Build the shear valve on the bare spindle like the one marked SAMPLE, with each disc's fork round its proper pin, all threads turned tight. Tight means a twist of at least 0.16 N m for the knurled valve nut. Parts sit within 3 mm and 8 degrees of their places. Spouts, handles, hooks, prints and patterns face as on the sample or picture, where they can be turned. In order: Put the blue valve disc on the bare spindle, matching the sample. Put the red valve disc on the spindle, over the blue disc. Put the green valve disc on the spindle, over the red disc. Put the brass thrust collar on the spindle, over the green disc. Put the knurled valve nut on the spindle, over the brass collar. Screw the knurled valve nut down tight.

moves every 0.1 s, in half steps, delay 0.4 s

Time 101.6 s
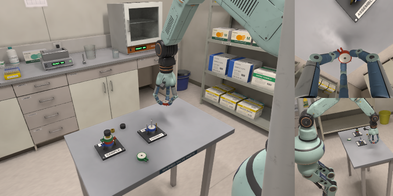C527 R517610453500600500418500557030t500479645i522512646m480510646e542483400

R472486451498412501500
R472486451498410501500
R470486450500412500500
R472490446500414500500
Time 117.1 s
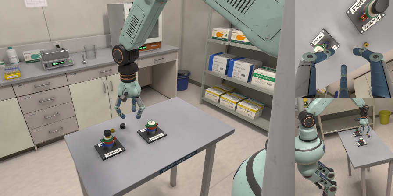C527 R474610425500600500418501557054t500465646i530517647m470517646e519488386

R485530502
R498516501
hold
hold
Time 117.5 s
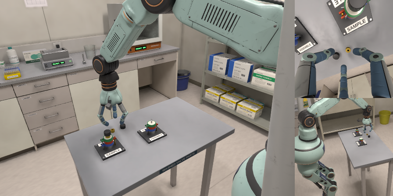C527 R458619427501600500408501539054t500465646i530517647m470517646e511503387

R502500501
hold
hold
hold
R500510500t500510500i495498500m508496500
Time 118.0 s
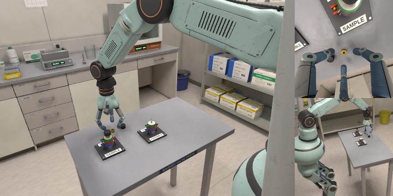C527 R457622427500600500408500539054t500465646i530517647m470517646e510504387

R500520500
R500522500t500505500i495498500m504498500
R500520500t500503500i495497500m504498500
R502520501t500501500i499499500m501500500
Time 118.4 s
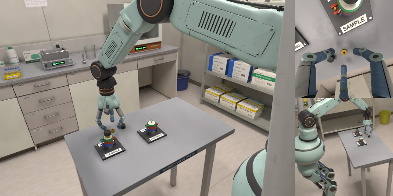C527 R457623427500600500408500539052t500467646i530517647m470517646e510505387

R502516501t500505499i495497498m505497499
R500508500t500501500i498499500m501499500
Rt500504499i494496498m505497498
Rt500498501i500500501m499500501
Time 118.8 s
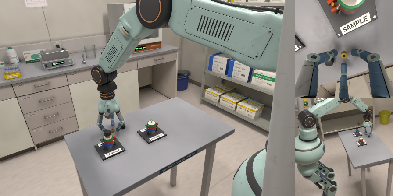C527 R457628428500600500408500539038t500474646i524514647m477513646e509508388

hold
Rt500504501i497498501m503499501
R500502500t500505500i497498500m503499500
Rt500505498i494496498m506497498
